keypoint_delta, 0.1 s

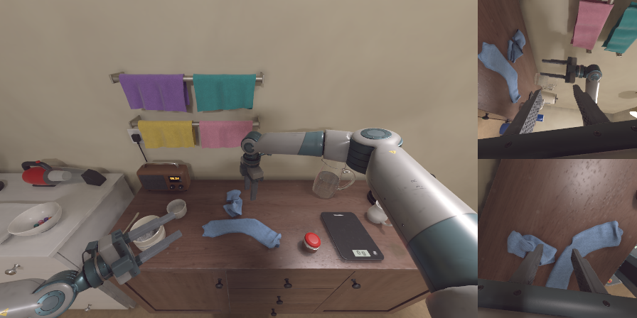R 52 544 508, 0 100 0, 35 0 -94, 58. L -201 455 285, 75 5 66, -13 -97 22, 64. Base. Head 0 35. Camera 800, 0 58 82, 100 0 0

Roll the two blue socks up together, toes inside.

R494503506504500497497500504 L500500500 B500500500 E499500
